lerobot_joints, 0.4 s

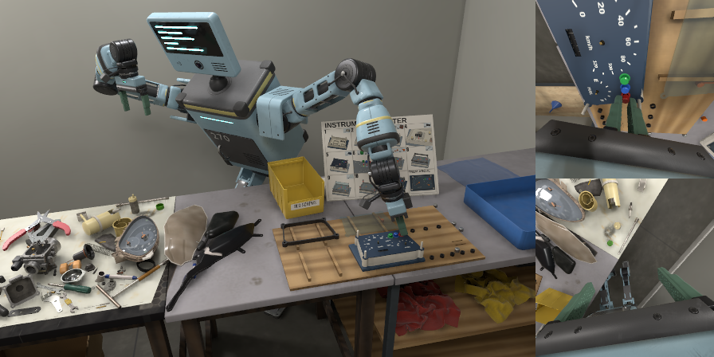R joints 149 40 -71 108 -57 115 -100, 393 -179 376, 0 0 -100, 0 -100 0, 110. L joints 30 127 -61 94 -62 39 -83, 211 756 69, -15 27 -95, -87 -50 0, 11. Torso joints 326. Base. Camera 1243 1065 792, -70 -55 -46, -59 81 -7
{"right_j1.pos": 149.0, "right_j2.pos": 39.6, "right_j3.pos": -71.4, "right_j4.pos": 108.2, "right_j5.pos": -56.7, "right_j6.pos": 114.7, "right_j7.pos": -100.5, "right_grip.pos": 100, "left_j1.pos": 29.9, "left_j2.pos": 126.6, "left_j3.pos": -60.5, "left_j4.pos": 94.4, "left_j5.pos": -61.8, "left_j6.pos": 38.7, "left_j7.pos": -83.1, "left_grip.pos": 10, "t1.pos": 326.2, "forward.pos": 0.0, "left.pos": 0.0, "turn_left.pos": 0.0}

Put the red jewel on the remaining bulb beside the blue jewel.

{"right_j1.pos": 149.0, "right_j2.pos": 39.6, "right_j3.pos": -71.4, "right_j4.pos": 108.2, "right_j5.pos": -56.7, "right_j6.pos": 114.7, "right_j7.pos": -100.5, "right_grip.pos": 100, "left_j1.pos": 29.6, "left_j2.pos": 126.6, "left_j3.pos": -60.2, "left_j4.pos": 94.5, "left_j5.pos": -62.0, "left_j6.pos": 38.6, "left_j7.pos": -82.7, "left_grip.pos": 0, "t1.pos": 326.2, "forward.pos": 0.0, "left.pos": 0.0, "turn_left.pos": 0.0}
